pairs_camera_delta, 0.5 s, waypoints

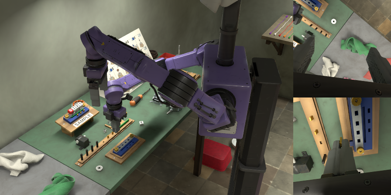R -139 143 1581, 1 83 55, 83 31 -47, 3. L -166 -10 1241, 1 83 55, -15 55 -82, 94. Base. Camera 1916, -1 -83 -55

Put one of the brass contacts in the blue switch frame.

R: position x=+69 y=+34 z=+10 rotation rx=+0.0 ry=+0.2 rz=-0.3 grip=-3 | L: position x=+0 y=+0 z=+0 | base forward=+0 left=+0 turn_left=+0.0
